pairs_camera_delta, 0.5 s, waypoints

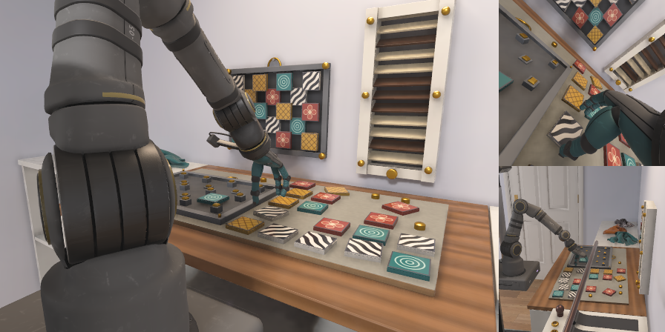R 42 63 717, 1 98 22, 72 -16 68, 65, tips 12 1 105, 18 78 105, 3 78 105. Base. Camera 270, -1 -98 -21

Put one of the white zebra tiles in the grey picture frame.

position x=+6 y=+26 z=+4 rotation rx=+0.0 ry=+0.4 rz=+0.0 grip=+1 thumb thumb_x=+0 thumb_y=+0 thumb_z=+0 index index_x=+0 index_y=+0 index_z=+0 middle middle_x=+0 middle_y=+1 middle_z=+0 | base forward=+0 left=+0 turn_left=+0.0
